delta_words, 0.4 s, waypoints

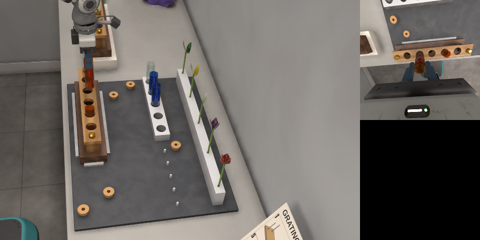R -204 921 1161, 1 100 0, 19 0 -98, 29. Base. Camera 1154, 7 70 71, 100 -9 0

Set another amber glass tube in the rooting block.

R left 9 down 8 away 2 tipaway 0 close 5
